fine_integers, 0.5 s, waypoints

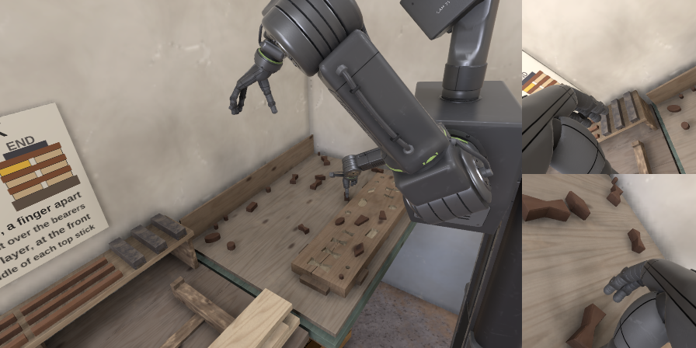R 363 -532 61, 0 0 -100, 23 -97 0, 64, tips 13 1 104, 20 77 105, 5 78 105, -8 34 56, -18 33 50. L 484 5 608, 0 0 -100, -100 0 0, 81, tips 13 10 103, 18 -89 104, 3 -90 105, -11 -90 102, -24 -88 86. Base. Camera 124 681 837, 42 -77 -47, -90 -42 -11
36300,-53243,6114,-31166,-3649,-22,6423,1297,90,10444,2036,7743,10542,512,7802,10537,-832,3391,5551,-1833,3288,5001,48438,523,60847,22230,-22197,-37,8060,1268,1035,10330,1773,-8904,10425,334,-8954,10525,-1053,-9011,10210,-2365,-8788,8574,0,0,0

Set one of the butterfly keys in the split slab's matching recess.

36371,-53274,3983,-31151,-3651,-11,5270,1302,775,10445,2035,7069,10543,510,7105,10539,-835,3392,5465,-1817,3289,5006,48547,520,60785,22230,-22200,-46,8060,1268,1035,10330,1773,-8904,10425,334,-8954,10524,-1053,-9010,10210,-2365,-8788,8574,2,5,0
